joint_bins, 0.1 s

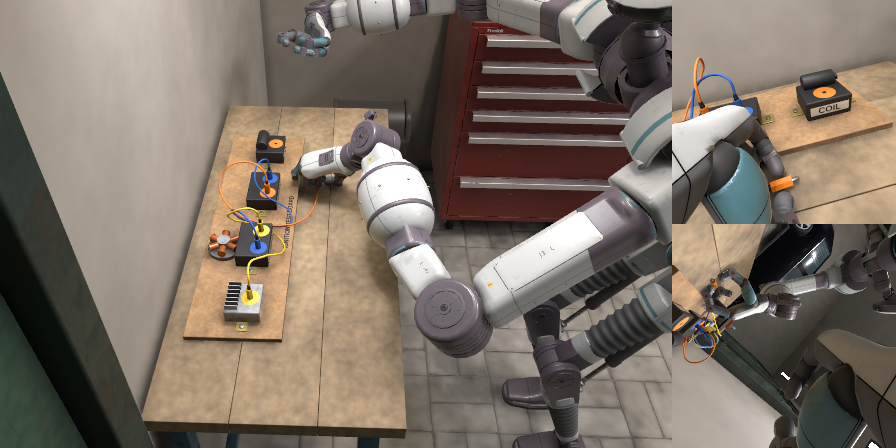R joints 99 63 -81 63 9 87 -21, 811 -425 234, 68 69 25, -72 70 0, 11, tips 24 36 133, 26 81 135, 8 54 93. L joints 85 21 -73 106 25 -77 89, 723 -156 0, 6 -36 -93, -100 -8 -3, 10, tips 25 -36 133, 26 -79 135, 9 -54 92. Torso joints 420. Base. Camera 657 1020 972, 1 -73 -68, -100 -3 1

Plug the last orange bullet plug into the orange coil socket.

128 128 128 128 128 128 128 25 128 128 128 128 128 128 128 128 128 128 128 128 128 128 129 127 22 128 128 128 128 128 128 128 128 128 128 128 128 128
